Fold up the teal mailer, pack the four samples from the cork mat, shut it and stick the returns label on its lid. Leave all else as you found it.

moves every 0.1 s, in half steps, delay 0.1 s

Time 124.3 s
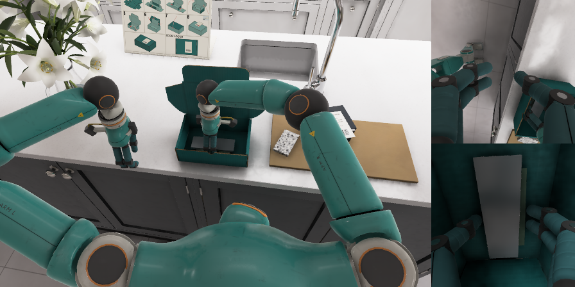C553 R487699401500600498487498401061t500462646i512539647m488540647e543614358 L432661364500600500502500600030t500524645i512478646m488477646e375606316

R502414500
R510418497i500499500
R541432492
R575450486
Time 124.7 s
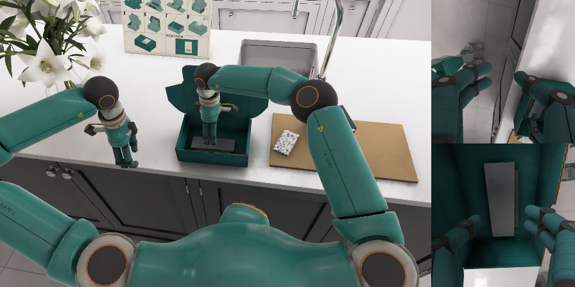C553 R489681400500600499487499401059t500462646i512537647m488538647e548604356 L432661363500600500502500600030t500524645i512478646m488477646e375606316

R599468483
R610482479e600458480
R614490477e599464475
R612490477
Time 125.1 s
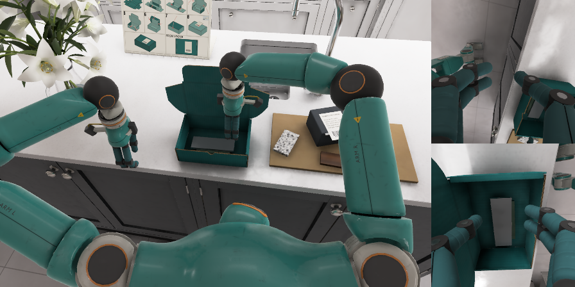C553 R511675396500600499486499401058t500462646i512537647m488538647e570594352 L432661364500600500502500600030t500524645i512478646m488477646e375606316

R612490479
R612488481500498498500
R609490483500488498500
R599494489500476498500t500496500i500504500m500504500
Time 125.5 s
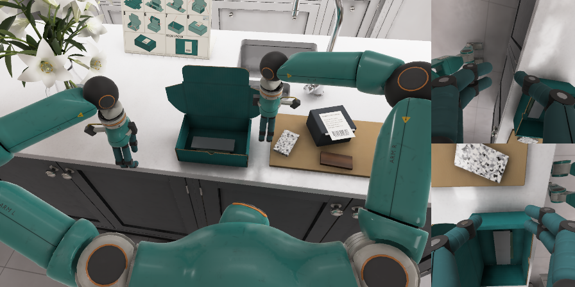C553 R535672392500600499488499401058t500462646i512537647m488538647e591592344 L432661364501600500502500600030t500524645i512478646m488477646e375606316

R571498501498456498500t500491500i500509500m500509500
R540502513498440498500t500491500e522512495
R519508520500432498500
R511508523500430500500
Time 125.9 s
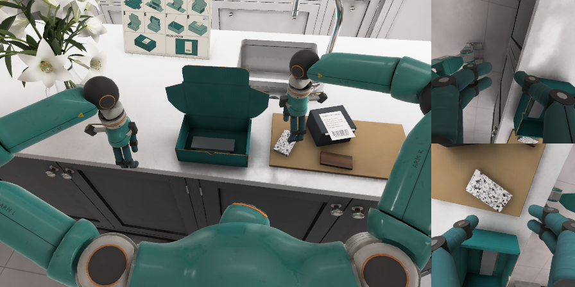C553 R549672393501600498524498403073t500454646i512545647m488545647e598595342 L432661363500600500502500600030t500524645i512478646m488477646e375606316

R509506521500432500500
R507506521500432500500
R505508522500430498500
R505508522500436498500
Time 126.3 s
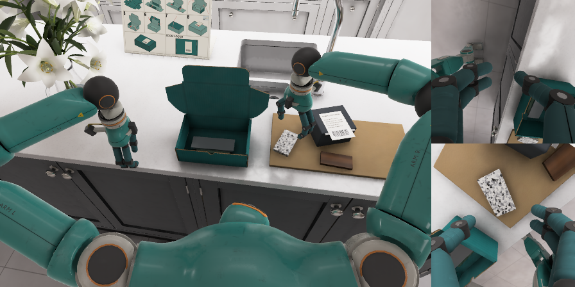C553 R551674398501600499570498428076t500453646i512546647m488546647e598600345 L432661363500600500502500600030t500524645i512478646m488477646e375606316

R504504514500460500500
hold
hold
hold
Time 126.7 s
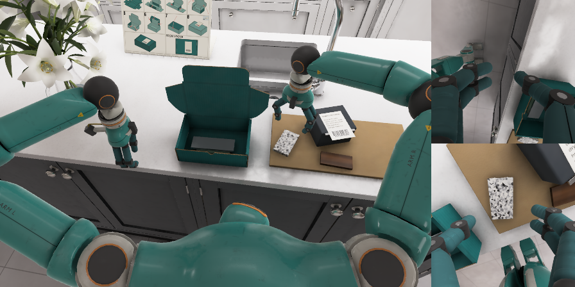C553 R551675400502600499585498448076t500453646i512546647m488546647e598601346 L432661364500600500502500600030t500524645i512478646m488477646e375606316

R498534500e495506507
R494568501
R492580501500502500500
R494574501
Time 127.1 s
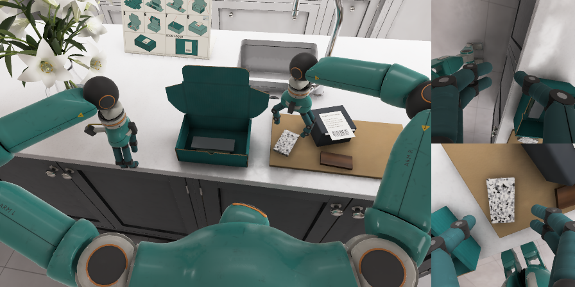C553 R550684400502600499585498447076t500453646i512546647m488546647e597605348 L432661364500600500502500600030t500524645i512478646m488477646e375606316

R496562501
R498548500
R500540500
R500536500t500504500i500496500m500496500
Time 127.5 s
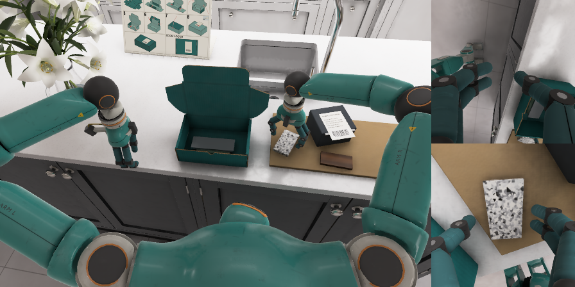C553 R550697400502600499585498447076t500453646i512546647m488546647e597611351 L432661363500600500502500600030t500524645i512478646m488477646e375606316

R500522500t500512500i500488500m500489500
Rt500512500m500489500
Rt500512500i500488500m500488500
Rt500512500i500501500m500488500
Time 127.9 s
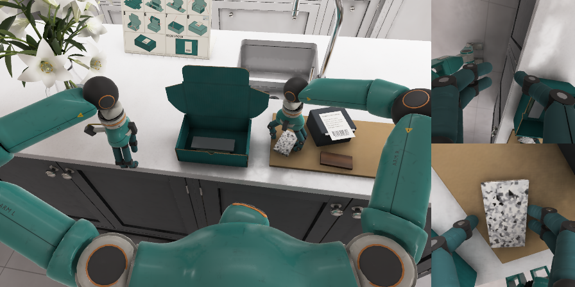C553 R549699400501600500585499447062t500460646i512537647m488540647e597612351 L432661363500600500502500600030t500524645i512478646m488477646e375606316

Rt500501500i500499500m500499500
Rt500507499i500494499m500496499
Rt500514496i500486497m500490498
R502506498t500521494i500482496m500485497
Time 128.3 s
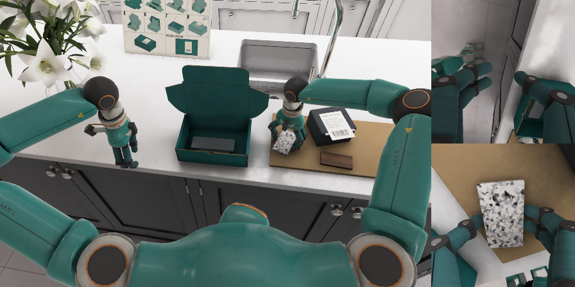C553 R549699400501600500585499447054t500464645i512534647m488535646e597612351 L432661363500600500502500600030t500524645i512478646m488477646e375606316

R502486498t500519495i500485497m500487498
R502458498t500522494i500482496m500483497
R500418500i500481496
R499394494e501448478
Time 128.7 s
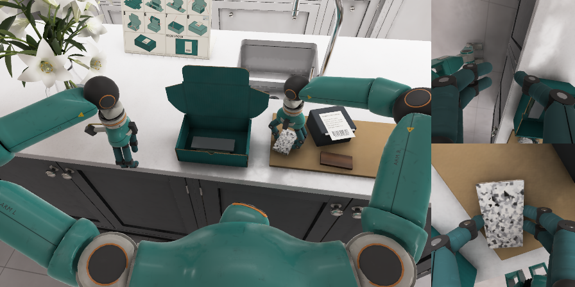C553 R550694400502600499585498447049t500466645i512532646m488533646e598608349 L432661364500600500502500600030t500524645i512478646m488477646e375606316

R495398474e504444471
R484416458500504500500
R450452460498522500500
R414484477498542500500
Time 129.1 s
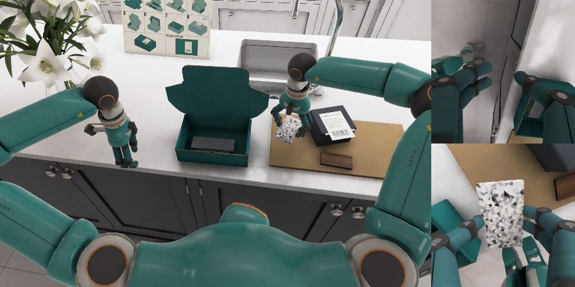C553 R547674394501600500583499444049t500466645i512532646m488533646e597597344 L432661363500600500502500600030t500524645i512478646m488477646e375606316

R393500498500554500500
R387502515500558500500e404490535
R386504521498560500500e393496533
R388506521500560502500
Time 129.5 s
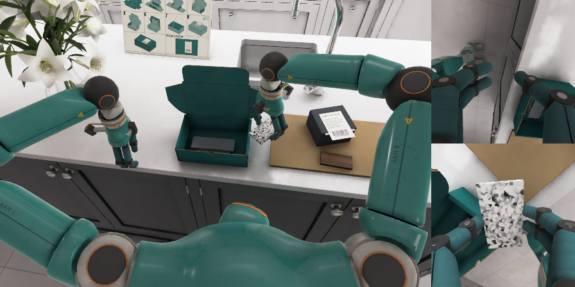C553 R524674394502600498553498416049t500466645i512532646m488533646e577596352 L432661364500600500502500600030t500524645i512478646m488477646e375606316

R390504521500560502500
R392508521500560500500
R392514521500560500500
R399524518502554502500
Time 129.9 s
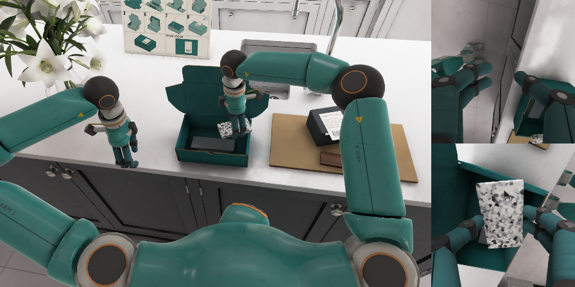C553 R500675399501600498510498401049t500466645i512532646m488533646e553600355 L432661364500600500502500600030t500524645i512478646m488477646e375606316

R433544513502536502500
R469560508500518502500
R492568503
R500566500
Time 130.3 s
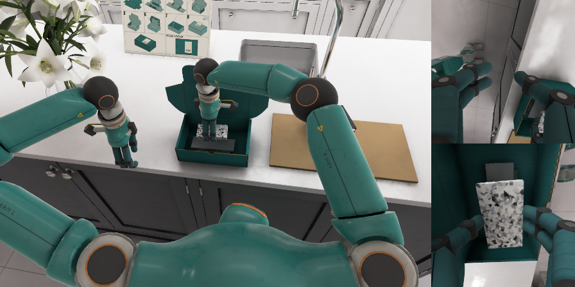C553 R487685401500600498487498401049t500466645i512532646m488533646e543609357 L432661363500600500502500600030t500524645i512478646m488477646e375606316

R500548500502500500500
R500530500
R500522500500500500500
R500522500t500516497i500486498m500488498
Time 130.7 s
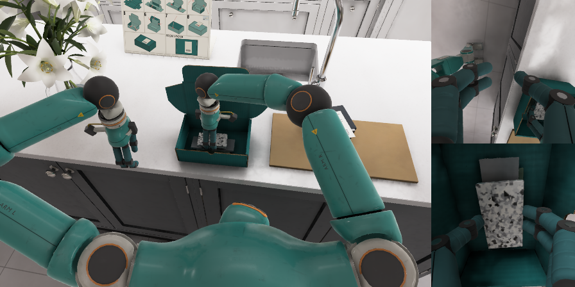C553 R487695401500600498487498401049t500466645i512532646m488533646e543614358 L432661363500600500502500600030t500524645i512478646m488477646e375606316

R500512500t500506499i500495499m500496499
Rt500499500i500501500m500501500
Rt500498500i500502500m500502500
Rt500497500i500503500m500503500
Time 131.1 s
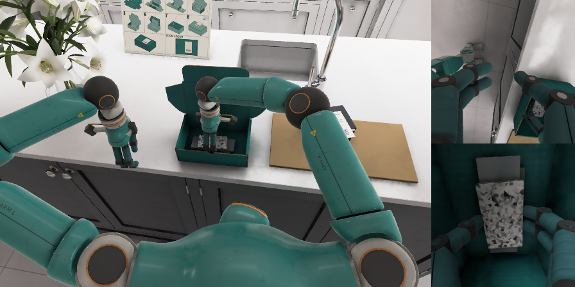C553 R487697401500600498487498401052t500465645i512534646m488534646e542614358 L432661363500600500502500600030t500524645i512478646m488477646e375606316

Rt500496500i500504500m500504500
Rt500495500i500505500m500504500
Rt500497500
hold
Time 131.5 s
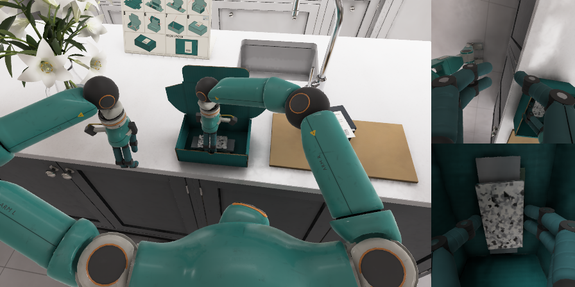C553 R487697401500600498487498401060t500460645i512538646m488538646e542614358 L432661364500600500502500600030t500524645i512478646m488477646e375606316

hold
R500494502
R500464502
R502430500t500496500i500504500m500505500
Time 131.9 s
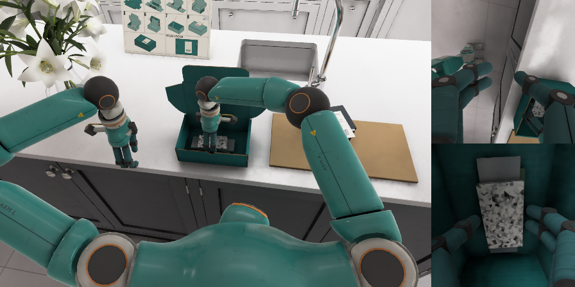C553 R487694401500600498487498401062t500460645i512539646m488539646e543613358 L432661364500600500502500600030t500524645i512478646m488477646e375606316

R508416497500496500500t500488500i500513500m500513500e510448485
R519422493500490500500t500480500i500520500m500521500
R555444489500476500500t500478501i500524500m500523500
R592470482500462500500t500484501m500518500
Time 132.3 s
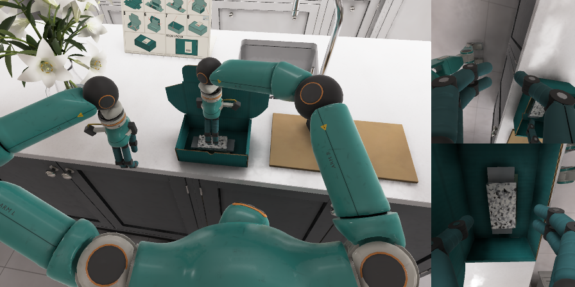C553 R493678400500600499496499400098t500442645i512557647m488557647e550602355 L432661363501600500502500600030t500524645i512478646m488477646e375606316

R612486479500454500500t500489500m500510500
R616492476500452498500
R614496477500452498500t500498500
R614498477500450498500i500501500
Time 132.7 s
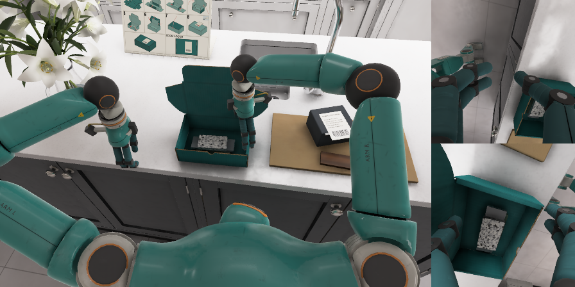C553 R518676395500600499531499405118t500432646i512566647m488567647e575596352 L432661364501600500502500600030t500524645i512478646m488477646e375606316

R614498477498452498500e598494467
R614496477498452498500e595496459
R614496477500452498500e595502453
R616498476500452498500e592508449
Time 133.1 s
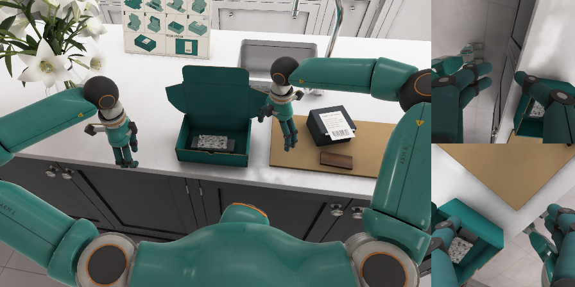C553 R543675390501600499564499423118t500432646i512567647m488567647e597596344 L432661364501600500502500600030t500524645i512478646m488477646e375606316

R616496476500452498500e587510444
R616498474498452498500e581514441
R614494475498452498500e574514436
R614496477500450498500e570518432
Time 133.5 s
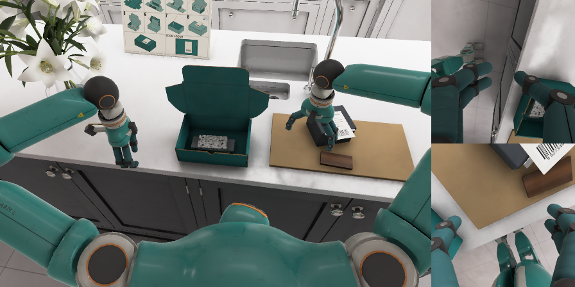C553 R568675385501600499587499451118t500432646i512567647m488567647e615599330 L432661364500600500502500600030t500524645i512478646m488477646e375606316

R614498477500450498500e561518431
R606498476498454498500
R565498485498472498500
R522502495
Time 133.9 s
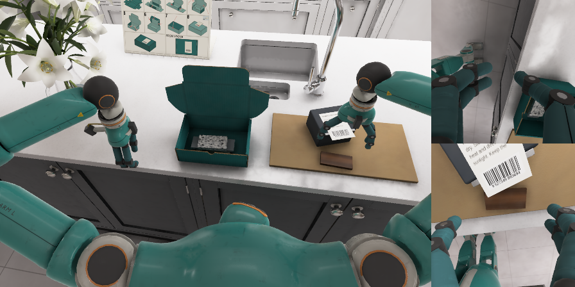C553 R589674380501600500598499480118t500432646i512567647m488567647e626602318 L432661363500600500502500600030t500524645i512478646m488477646e375606316

hold
hold
hold
hold
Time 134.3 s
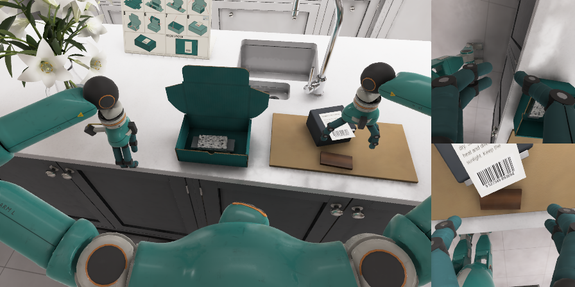C553 R589674380502600499598498480118t500432646i512567647m488567647e626602318 L432661364500600500502500600030t500524645i512478646m488477646e375606316

R496532501500502500500
R492566501500504500500
R490582499500504500500
R492576499502504502500
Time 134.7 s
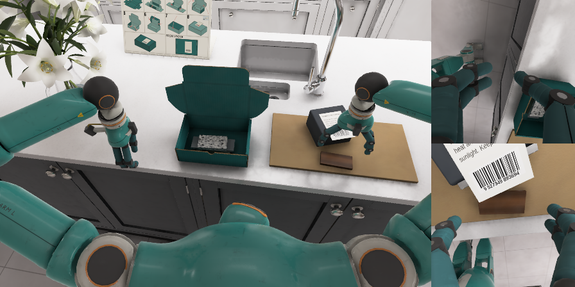C553 R587686380502600499598498478118t500432646i512567647m488567647e626606321 L432661364500600500502500600030t500524645i512478646m488477646e375606316

R494564499
R498548500e494508515
R500540500
R500536502t500504500i500496500m500496500
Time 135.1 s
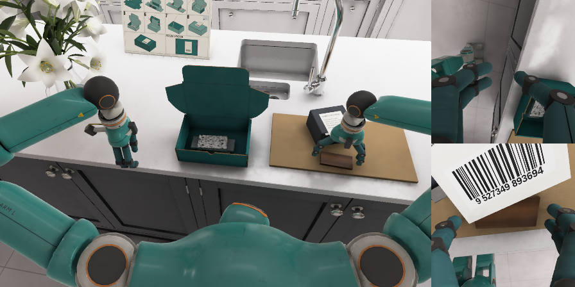C553 R587697380501600500597499477118t500432646i512567647m488567647e625608324 L432661363500600500502500600030t500524645i512478646m488477646e375606316

R500524500t500512500i500488500m500488500
Ri500488500
Rt500512500i500488500m500489500
Rt500510500i500495500m500495500
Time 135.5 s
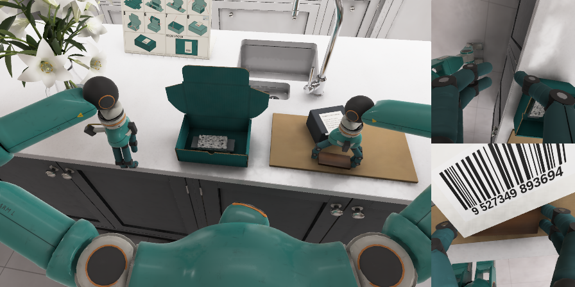C553 R586700380500600501597500477101t500438645i512556647m488558646e625609325 L432661363500600500502500600030t500524645i512478646m488477646e375606316

Rt500509501i500495500m500494500
Rt500497501i500500501m500494500
Ri500499500
Rt500505502i500496501m500497501
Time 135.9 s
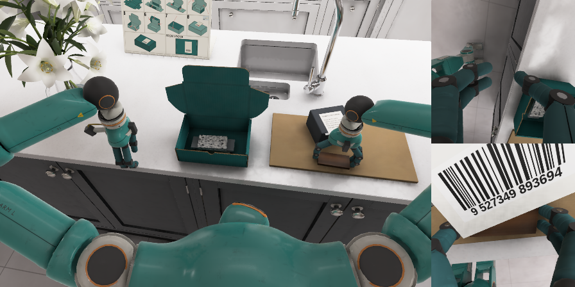C553 R586700380501600500597500477099t500438645i512554647m488554646e625609325 L432661363500600500502500600030t500524645i512478646m488477646e375606316

Rt500517501i500489500m500490501
Rt500526501i500482500m500484501
Rt500527500i500481500m500481500
R504504497t500527500i500479500m500479500
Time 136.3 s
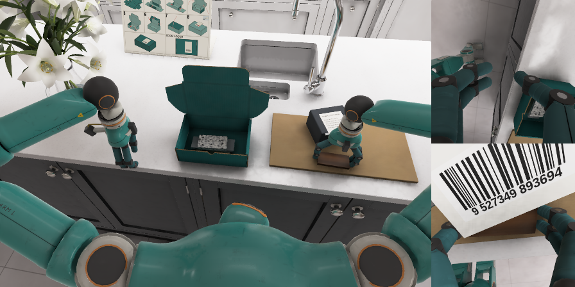C553 R586700380501600500597500477095t500441646i512552647m488553646e625609325 L432661363500600500502500600030t500524645i512478646m488477646e375606316

R501486492i500479499
R492462485
R469436478
R444428475502498498500
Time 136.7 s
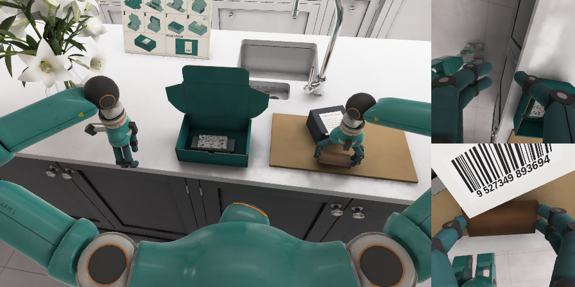C553 R583692377501600500597499477094t500441646i512552647m488552647e626607322 L432661364500600500502500600030t500524645i512478646m488477646e375606316

R422436490
R408450508502496500500e453466543
R401456517502496500500
R399458518502496500500
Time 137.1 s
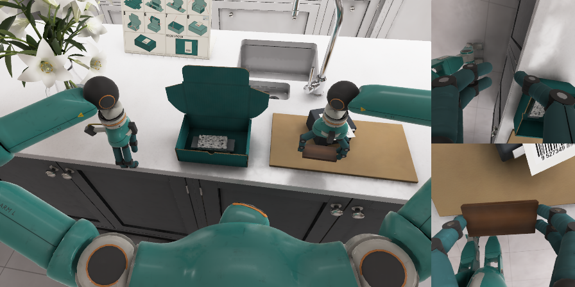C553 R565680377502600502598498479094t500441646i512552647m488552647e617600329 L432661364500600500502500600030t500524645i512478646m488477646e375606316

R397462518502496500500
R398470522504496501500
R397484528e422482551
R397496532502496500500
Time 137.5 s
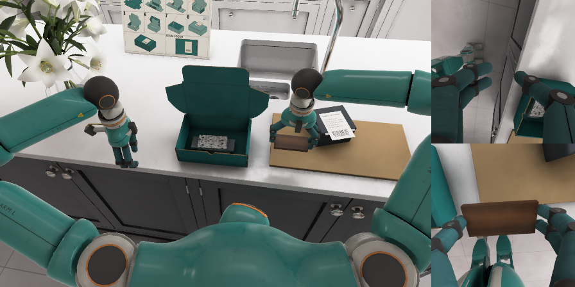C553 R543674382502600504598498482094t500441646i512552647m488552647e601595340 L432661363500600500502500600030t500524645i512478646m488477646e375606316

R395500532502496500500
R395502532
R397502532502498502500
R398504534
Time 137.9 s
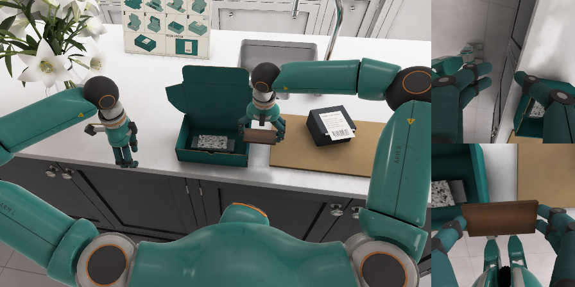C553 R520674389503600506599498484094t500441646i512552647m488552647e581596351 L432661364500600500502500600030t500524645i512478646m488477646e375606316

R398504534504498499500
R397504532e400518522
R399506532502496502500e399520514
R405514531502496502500e403530511
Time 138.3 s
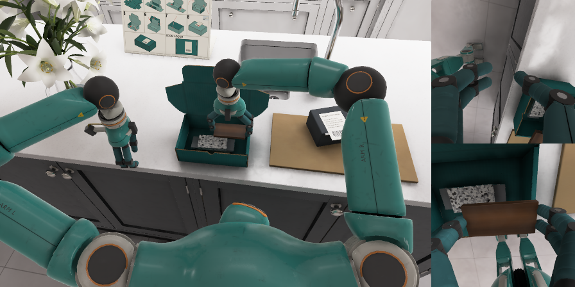C553 R497675396503600507599498486094t500441646i512552647m488552647e558601356 L432661364500600500502500600030t500524645i512478646m488477646e375606316

R432536523
R463558513
R487562508
R498560502
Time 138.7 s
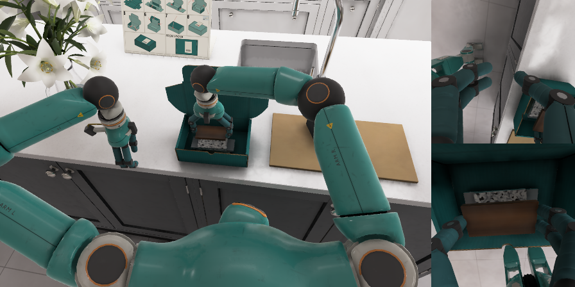C553 R487685400503600508599498487094t500441646i512552647m488552647e547610358 L432661364500600500502500600030t500524645i512478646m488477646e375606316

R500544500
R500528498
R500522500
R502522500t500521501i500484500m500485500
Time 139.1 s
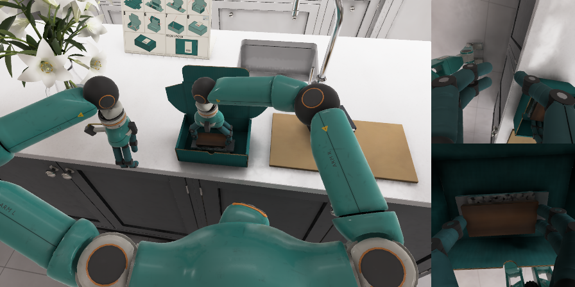C553 R487693400503600508599498487094t500441646i512552647m488552647e547613359 L432661363500600500502500600030t500524645i512478646m488477646e375606316

Rt500507500i500495500m500495500
R500504500t500499500i500501500m500501500
Rt500498500i500502500m500502500
Rt500497500i500503500m500503500
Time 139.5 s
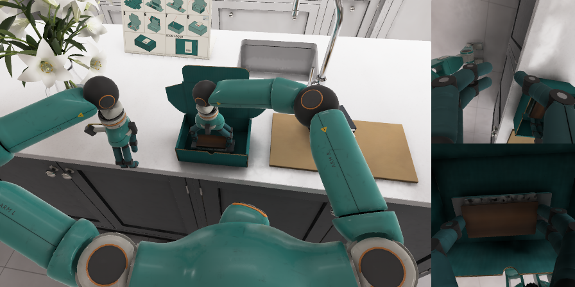C553 R487694400503600508599499487098t500438645i512553647m488554646e547614359 L432661363500600500502500600030t500524645i512478646m488477646e375606316

Rt500497500i500504500m500504500
Rt500495500i500508500m500508500
Rt500499500
hold
Rt500503500
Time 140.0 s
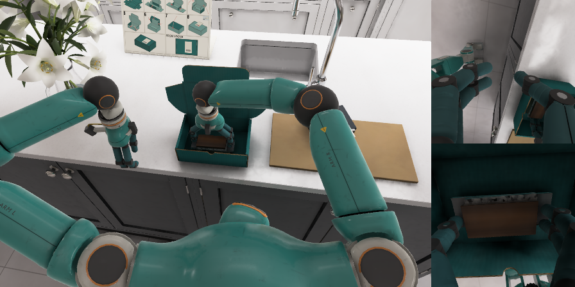C553 R487694400503600508599499487109t500435645i512561647m488561647e547614359 L432661363500600500502500600030t500524645i512478646m488477646e375606316

R500494500
R500464500
R502432500t500506500i500496500m500496500
R513418494502504500500t500513500i500488500m500488500
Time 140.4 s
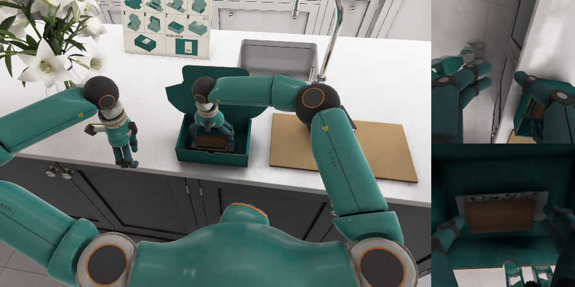C553 R487687400503600508599499486106t500438645i512561647m488561647e548610358 L432661364500600500502500600030t500524645i512478646m488477646e375606316

R530422486502512502500m500488500
R562438478504522503500i500488500m500488500e570438480
R587452468507530505500t500504500i500488500m500488500e595436473
R598460463507536507500t500503500i500488500m500488500e604442466
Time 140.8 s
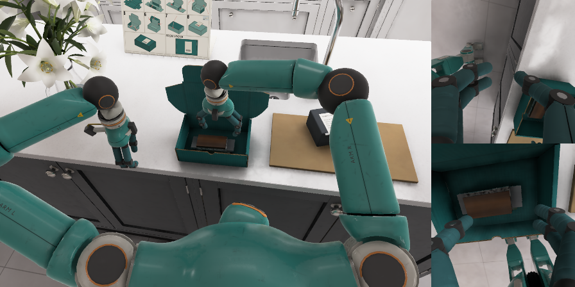C553 R499673395502599512596502472080t500449645i512547647m488547647e563597354 L432661364501600500502500600030t500524645i512478646m488477646e375606316

R602462460507536507500t500505500i500488500m500488500e607450457
R602464462505536507500t500508500i500488500m500488500e602456450
R600464462505536507500t500509500i500488500m500488500
R600466460507536505500t500509500i500495500m500495500
